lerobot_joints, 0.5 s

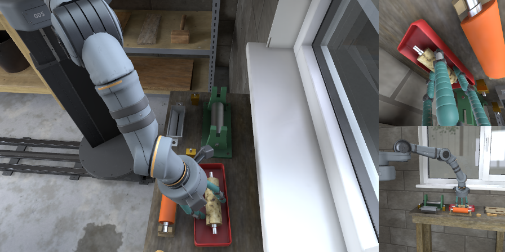R joints -9 8 89 56 34 32 -11, 723 125 27, 20 32 -93, -51 -78 -38, 67. Torso joints 909. Camera 885 -26 702, -49 30 -82, 56 83 -2
{"j1.pos": -8.7, "j2.pos": 7.9, "j3.pos": 89.5, "j4.pos": 56.3, "j5.pos": 33.6, "j6.pos": 32.5, "j7.pos": -10.6, "grip.pos": 53, "t1.pos": 908.9}

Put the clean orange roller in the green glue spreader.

{"j1.pos": -9.4, "j2.pos": 10.2, "j3.pos": 80.1, "j4.pos": 68.2, "j5.pos": 37.3, "j6.pos": 31.0, "j7.pos": -15.6, "grip.pos": 53, "t1.pos": 908.9}
